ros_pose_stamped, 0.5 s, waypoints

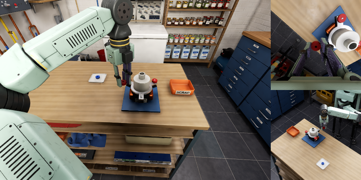R 648 -51 176, 0 0 -100, 52 -86 0, 25. Base. Camera 239 -17 473, 75 -16 -65, -21 -98 0
pose: {position: {x: 0.6484, y: -0.0511, z: 0.1762}, orientation: {x: 0.963, y: 0.269, z: 0.000, w: 0.001}}
gripper: {position: 0.0254}
base: {forward: 0.0000, left: 0.0000, turn_left: 0.000}

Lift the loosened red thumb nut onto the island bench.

pose: {position: {x: 0.6677, y: 0.0170, z: 0.1051}, orientation: {x: 0.974, y: -0.228, z: 0.001, w: 0.000}}
gripper: {position: 0.0167}
